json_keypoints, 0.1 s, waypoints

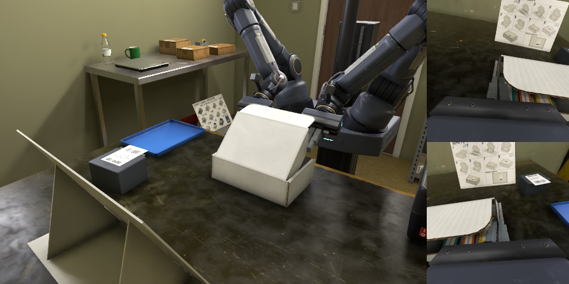R 526 -97 121, 90 1 -45, -1 -100 -4, 3. L 519 122 121, 89 6 -45, 8 -100 4, 3. Base. Camera 1313 444 515, -70 -58 -42, -63 77 -1
{"right": {"points": [418.7, -98.1, 174.7, 526.2, -85.4, 121.6, 526.0, -107.9, 120.8]}, "left": {"points": [412.0, 114.9, 174.3, 520.1, 110.4, 121.2, 518.2, 133.2, 120.3]}, "base": [0.0, 0.0, 0.000]}

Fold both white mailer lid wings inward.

{"right": {"points": [408.9, -98.1, 140.2, 522.6, -83.7, 102.7, 522.6, -108.1, 101.3]}, "left": {"points": [401.3, 112.6, 141.2, 516.2, 106.6, 104.7, 514.2, 131.9, 103.3]}}
